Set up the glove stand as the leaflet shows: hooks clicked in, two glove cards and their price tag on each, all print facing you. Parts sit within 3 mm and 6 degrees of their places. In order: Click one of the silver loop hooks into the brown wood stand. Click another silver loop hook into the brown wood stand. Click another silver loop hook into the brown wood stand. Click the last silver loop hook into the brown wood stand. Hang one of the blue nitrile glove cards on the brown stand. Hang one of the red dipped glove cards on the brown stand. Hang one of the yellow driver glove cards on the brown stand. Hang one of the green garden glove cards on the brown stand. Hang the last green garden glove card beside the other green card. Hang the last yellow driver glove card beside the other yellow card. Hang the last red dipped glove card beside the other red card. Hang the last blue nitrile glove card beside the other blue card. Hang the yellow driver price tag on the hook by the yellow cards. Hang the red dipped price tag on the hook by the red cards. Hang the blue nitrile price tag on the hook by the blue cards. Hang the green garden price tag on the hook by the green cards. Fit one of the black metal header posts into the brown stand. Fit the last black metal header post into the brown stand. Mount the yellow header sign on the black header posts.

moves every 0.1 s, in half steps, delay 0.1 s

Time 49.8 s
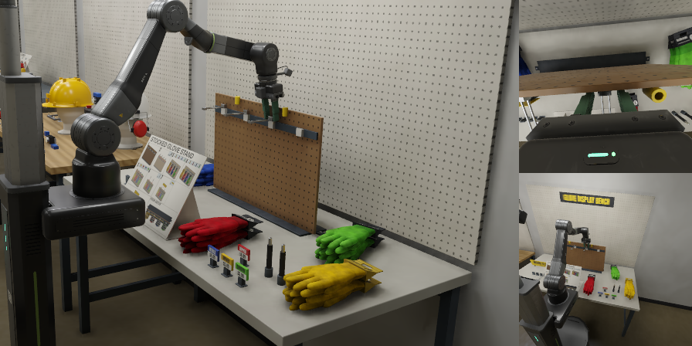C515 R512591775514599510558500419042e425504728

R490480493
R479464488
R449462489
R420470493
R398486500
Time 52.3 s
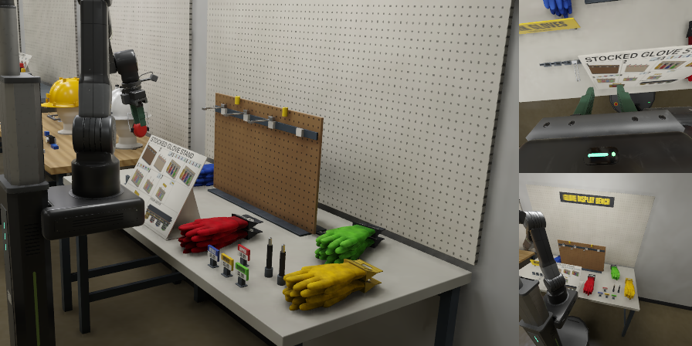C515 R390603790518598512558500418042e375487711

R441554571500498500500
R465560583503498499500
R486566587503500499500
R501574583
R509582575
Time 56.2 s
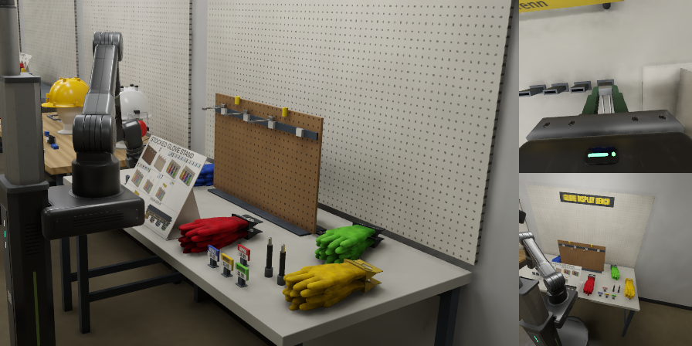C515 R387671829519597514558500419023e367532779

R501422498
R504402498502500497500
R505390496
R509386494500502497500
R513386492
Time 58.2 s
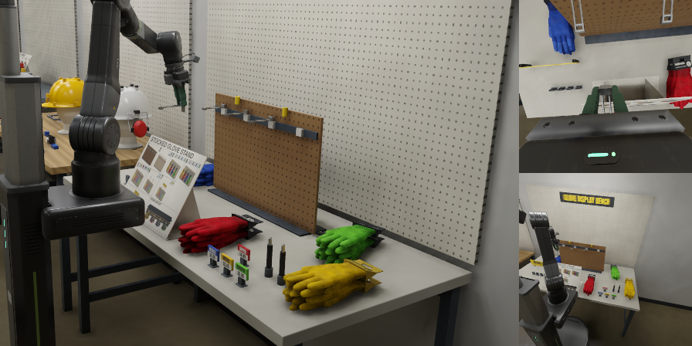C515 R431584801518598513558500419023e384489717

R591458446
R592464445
R594470441500502500500
R595476440
R595484440497500501500
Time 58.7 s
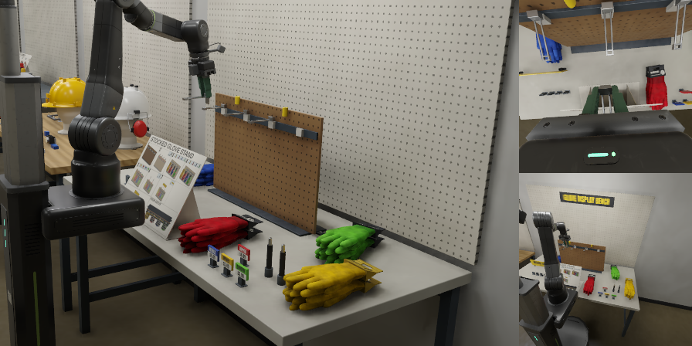C515 R455573785517598512558500419023e389488711

R595490440
R594496439
R594502439
R594506439
R594512439497500501500
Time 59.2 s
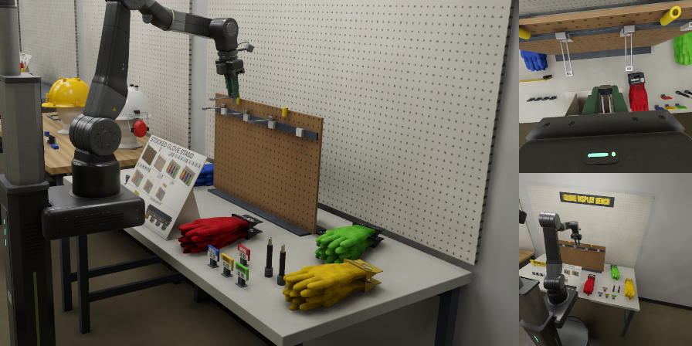C515 R480571769516598511558500419023e398489711

R595514440
R595514440
R594514441500500500500
R593514443
R595516444
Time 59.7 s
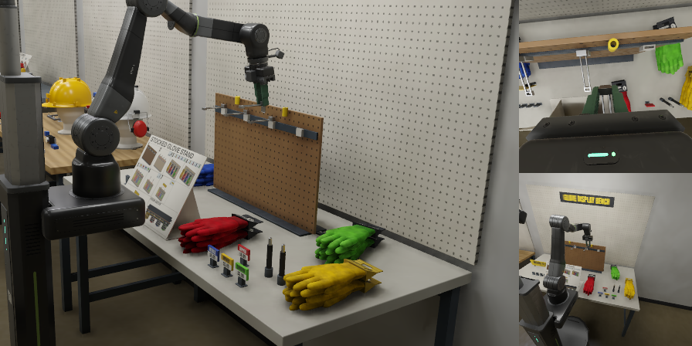C515 R506575752515598510558500419023e414494713

R594516449
R587518463500502500500
R575520479
R554520496500500500500
R533514508
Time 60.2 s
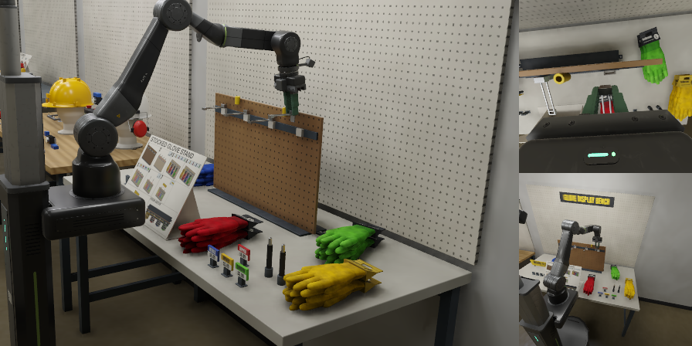C515 R530580741514598510558500418023e433504714

R514506507
R502500504
hold
hold
hold
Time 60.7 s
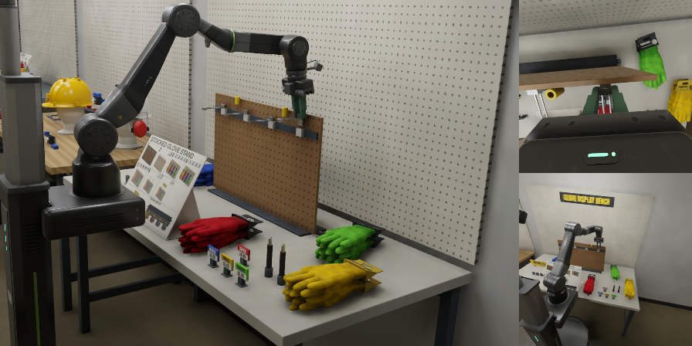C515 R535583742514598510558500419023e438507716

hold
hold
R496498502
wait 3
R498500499
R498506499
R497510501497500501500
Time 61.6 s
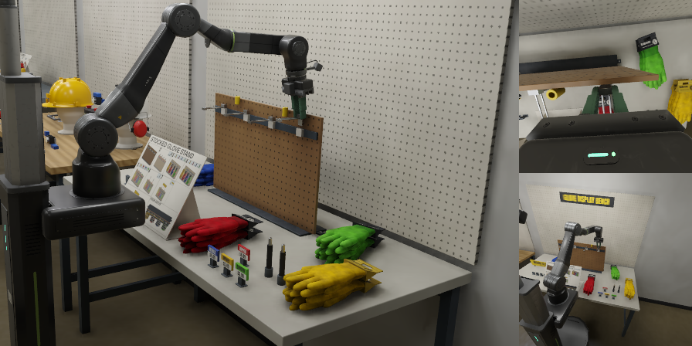C515 R535583742514598510558500419023e438507716

R497510501
R497508501
R498508499
R498508499
R497510501
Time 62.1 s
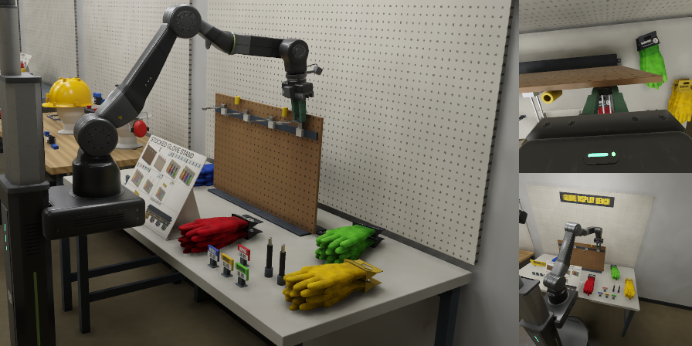C515 R535586742514599509558499419023e438508716

R497510501
R497510501
R498510499
R498510499
R498510499
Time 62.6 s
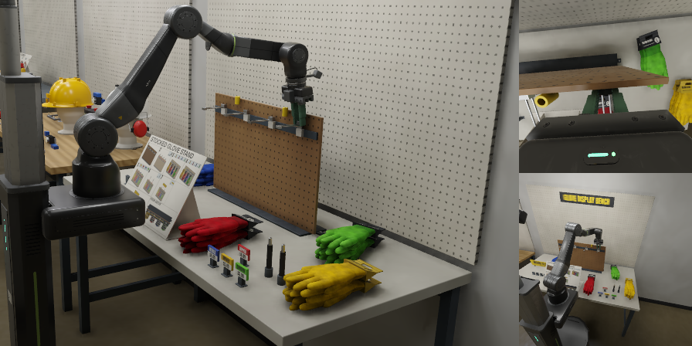C515 R535589742514599509558499419023e439508717

R497508501
R497508501
R497512501
R497518501
R497522501
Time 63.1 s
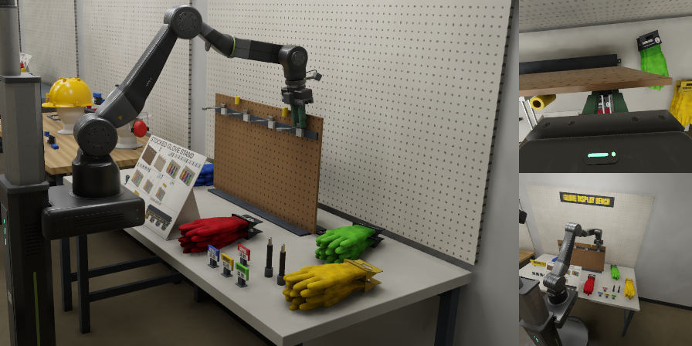C515 R535591742515598509558499419023e439508717

R497524501
hold
hold
R499510502
R499500502499500502519
R497498501
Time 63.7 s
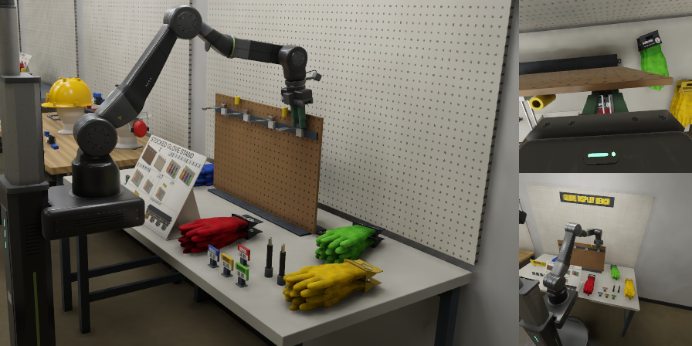C515 R535591742515598510558499419023e439508717

hold
hold
hold
R498498499
R497496498
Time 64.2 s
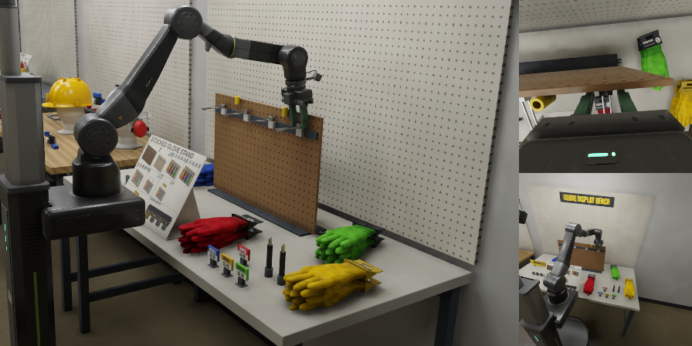C515 R535591743514599509558499419042e439508717

R492484494
R485468490
R475450483
R469442478500500500540
R466442476500500500540
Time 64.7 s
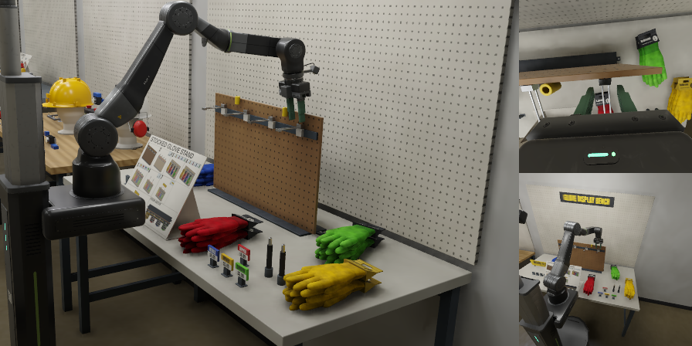C515 R532583740514599509558499419042e436505715

R467452477500500500540
R474466482500500500540
R479476488499500502540
R487486494500500500531
hold
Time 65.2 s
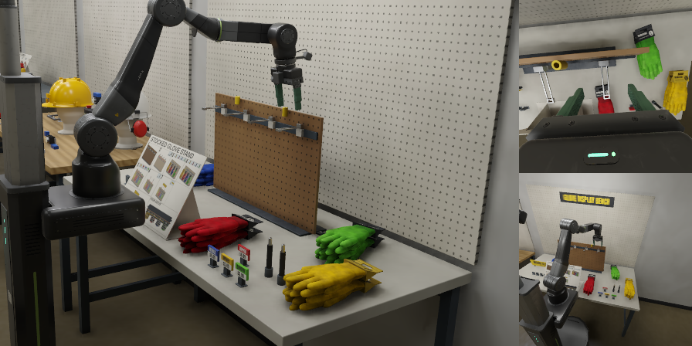C515 R525573735514599509558499419082e427499711

hold
hold
hold
hold
B500503500
B500511501
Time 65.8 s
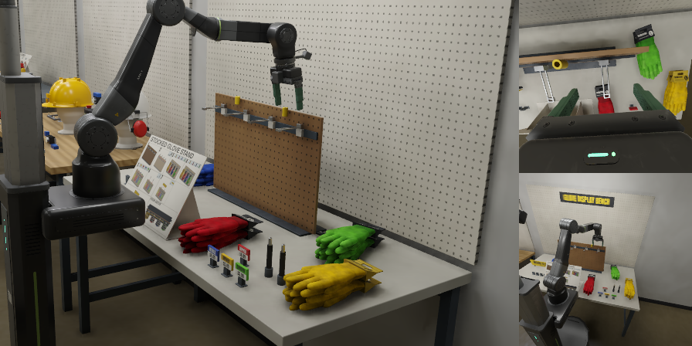C515 R525573735514599509558499419103e427499710

B501523502
R495498504500500500500 B502535503
B502545503
B502554504
R496498499 B502560504
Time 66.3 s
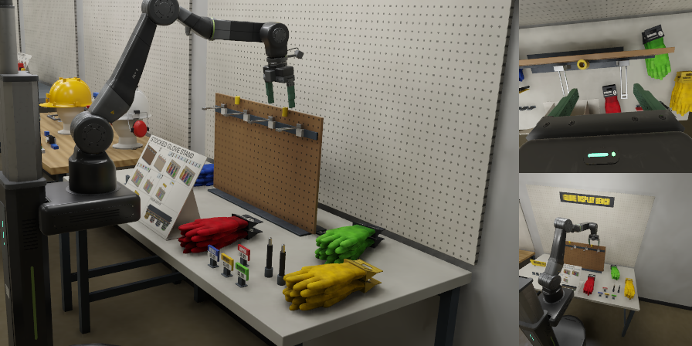C515 R517573748514599510559500419103e420499723

B503564505
B503566505
B503565505
B502562504
B502557504
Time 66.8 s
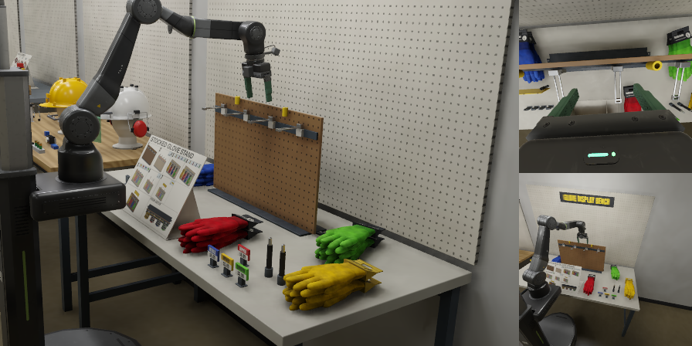C515 R498573780514599510560500420103e401499753

B502549504
B502539503
B501528502
B501517501
hold
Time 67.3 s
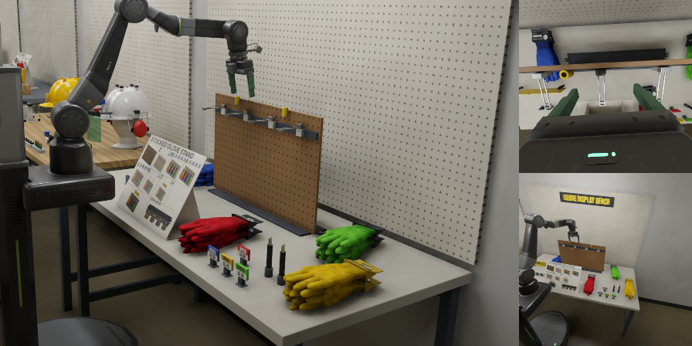C515 R484573803514599510561499421103e388499774

hold
hold
hold
hold
R496480502
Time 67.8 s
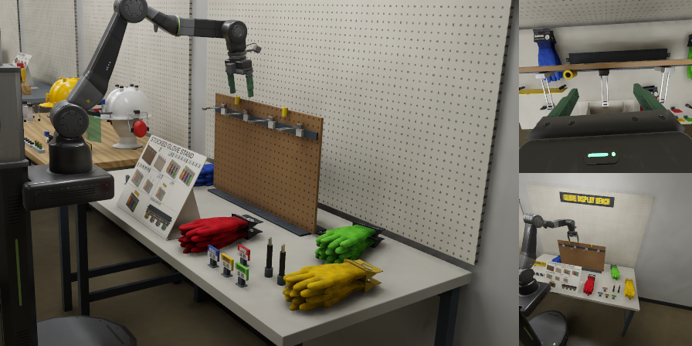C515 R484573803514599510561500421103e387499775

R494462511
R489462542501500498500
R482478577502502497500
R478500599502502497500
R479514604502500497500
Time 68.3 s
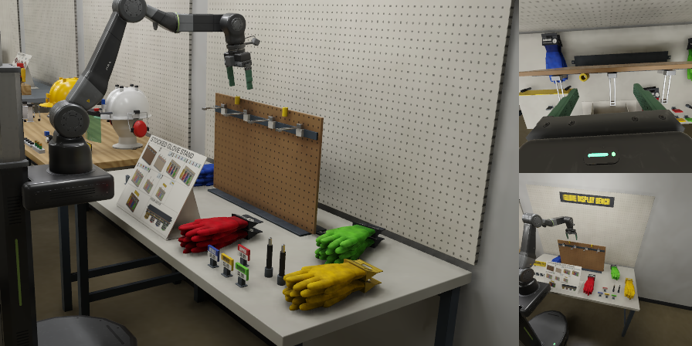C515 R482567812515598511561500421103e386499778

R477524603504500495500
R477526603504502495500
R476526602504502495500
R479530602
R480534600505500496500
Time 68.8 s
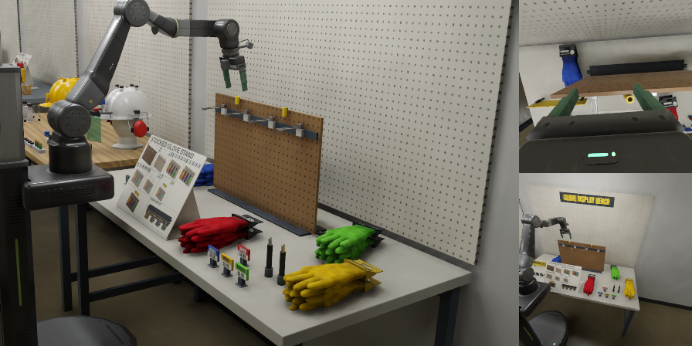C515 R478573840519597513560499420103e385503790

R481538598505502496500
R479544594504502495500
R480552593504500495500
R482560587505500496500
R483568580505502496500
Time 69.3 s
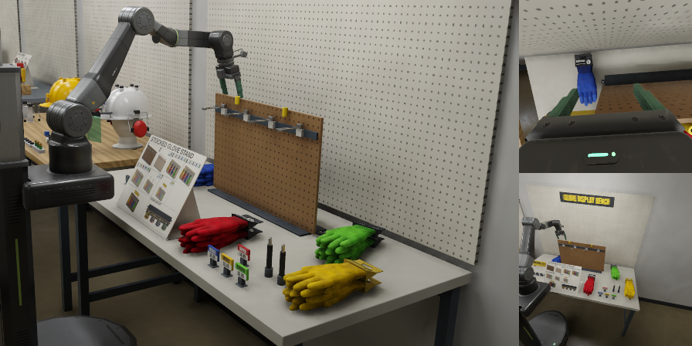C515 R473585867522596515559499419103e387511804

R484578568504502495500
R486584562504500495500
R490590553504500495500
R495594546
R497598540504502498500
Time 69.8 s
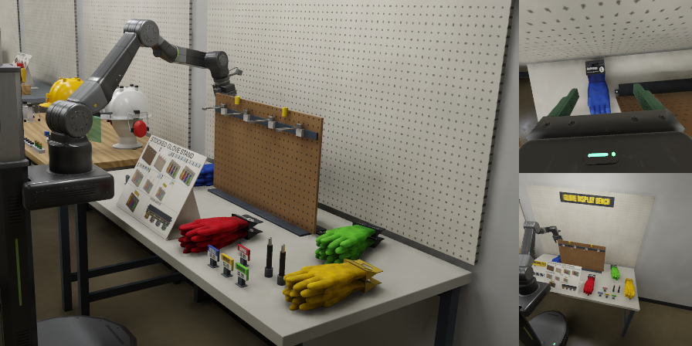C515 R470606886526595517558499418103e389522817

R501600536504502498500
R506600529502500497500
R508602526
R509602522
R510600517503500500500
